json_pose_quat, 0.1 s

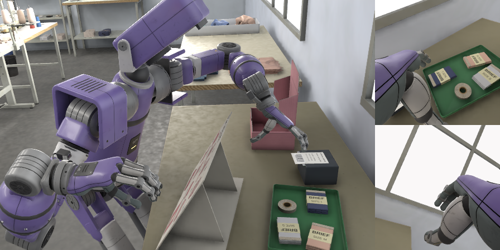R 390 -381 1151, 62 39 -68, 70 12 71, 52, tips 15 13 125, 21 80 125, 4 80 126, -13 81 122. L 456 217 968, 0 -38 -93, -98 -18 7, 96, tips 14 35 108, 21 -129 108, 4 -129 109, -13 -130 105. Base. Camera 788 -844 1579, -48 76 -43, 86 51 -5
{"right": {"position": [0.390, -0.381, 1.151], "rotation": [0.146, 0.548, 0.735, 0.371], "gripper": 0.052, "thumb": [0.015, 0.013, 0.125], "index": [0.021, 0.080, 0.125], "middle": [0.004, 0.080, 0.126], "ring": [-0.013, 0.081, 0.122]}, "left": {"position": [0.456, 0.217, 0.968], "rotation": [0.147, 0.757, -0.625, 0.124], "gripper": 0.096, "thumb": [0.014, 0.035, 0.108], "index": [0.021, -0.129, 0.108], "middle": [0.004, -0.129, 0.109], "ring": [-0.013, -0.130, 0.105]}, "base": [0.000, 0.000, 0.000]}

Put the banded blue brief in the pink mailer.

{"right": {"middle": [0.004, 0.081, 0.126]}, "left": {"position": [0.476, 0.215, 0.961], "rotation": [0.130, 0.765, -0.621, 0.111], "thumb": [0.015, 0.023, 0.116], "index": [0.021, -0.116, 0.118], "middle": [0.004, -0.116, 0.119], "ring": [-0.013, -0.118, 0.115]}}
